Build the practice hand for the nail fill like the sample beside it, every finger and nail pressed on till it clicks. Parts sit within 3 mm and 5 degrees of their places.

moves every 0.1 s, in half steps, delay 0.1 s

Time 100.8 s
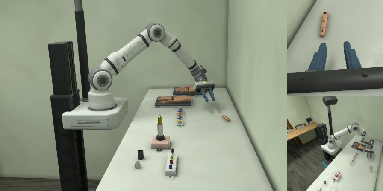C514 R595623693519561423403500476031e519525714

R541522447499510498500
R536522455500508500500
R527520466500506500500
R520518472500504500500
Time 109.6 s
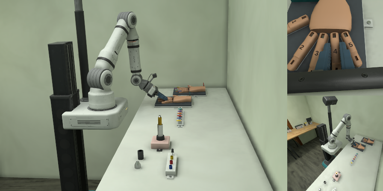C514 R534634752580560500499500400015e479507740

R500520500
R500526500
R500530500
R500532500
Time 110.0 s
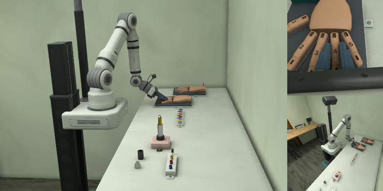C514 R534634752582558500499501400016e479508741

hold
R500532500
hold
hold
R500526500
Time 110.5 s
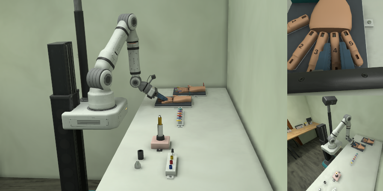C514 R534635752582557500499501400015e479509742

R500524500
R500518500
R500514500
R500508500
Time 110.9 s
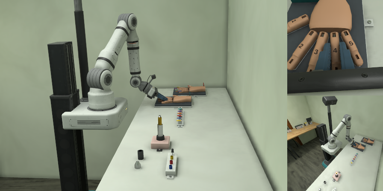C514 R534635752582558500499500400016e479509742

R500504500
R499500498
R499498498499502504500
R500496500
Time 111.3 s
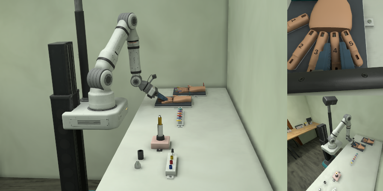C514 R534635752580560500499500400015e479508740

hold
hold
R499496498500500500510
R499496498500500500505
hold
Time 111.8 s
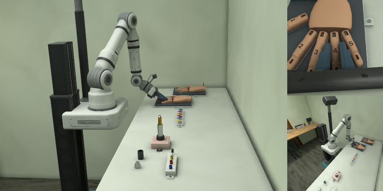C514 R534635752580560500500500400015e479507740

hold
hold
hold
R500500500
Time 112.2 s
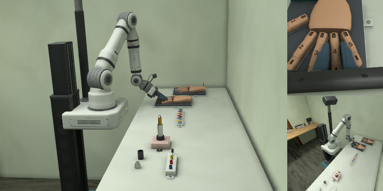C514 R534634752580560499499500400020e479507740

hold
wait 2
R500488500
R500476500
R500458500
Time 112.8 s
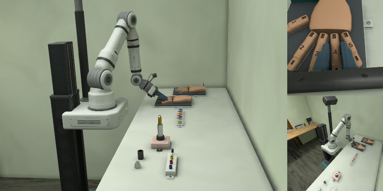C514 R534632752580560499499500400020e477505738

R500448500
R500448500
R499456498
R500468500
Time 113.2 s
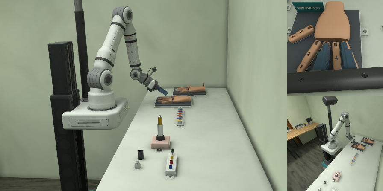C514 R534622752580560499499500400020e472497730

R500478500
hold
hold
hold
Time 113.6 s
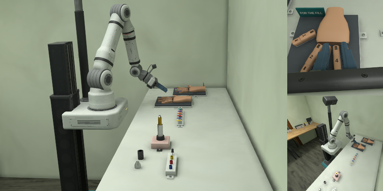C514 R534619752580560499499500400020e470496727

B497500500
B487500500
R498498501 B474500500
B463500500
B458500500
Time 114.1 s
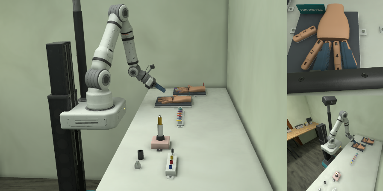C514 R527619753580560499499500400020e461496729

B458500500
B463500500
B474500500
B487500500
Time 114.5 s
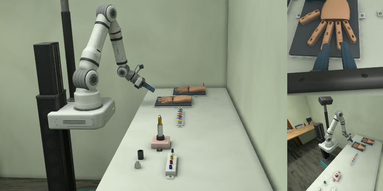C514 R511619755580560499499500400020e446496731

hold
hold
hold
R503500491500500500508
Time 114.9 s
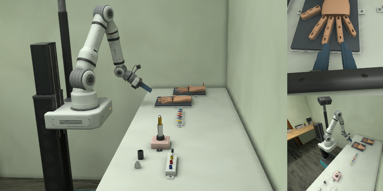C514 R510619755580560499499500400020e445496731

R510502478
R515504463
R519504456500502500500
R525504448498504501500
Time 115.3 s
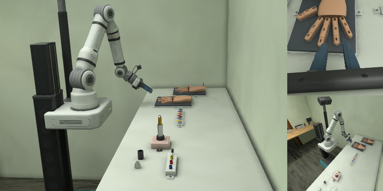C514 R511619751580560499499500400028e447495729

R528504438497506503500
R533506428496508506500
R537506419496512508500
R540508411496512508500
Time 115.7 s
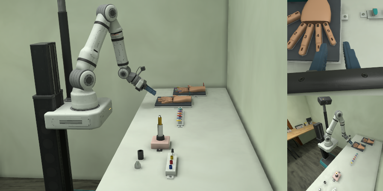C514 R518621737578562494494498400028e454495721

R542508404496510508500
R544508402498508507500
R545508399499506504500
R545508399
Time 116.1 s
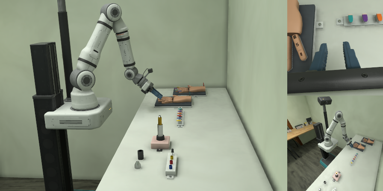C514 R527623718574566488488496401028e461494710

R544510402501502497500
R540508405504500492500
R538508410503498491500
R534508417501498491500
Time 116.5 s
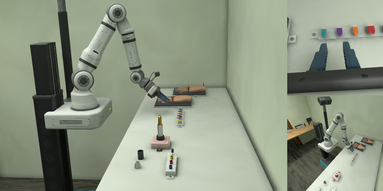C514 R536624698575565489487498401028e469497697

R531508429502500493500
R526510439
R522510446501500497500
R518508458
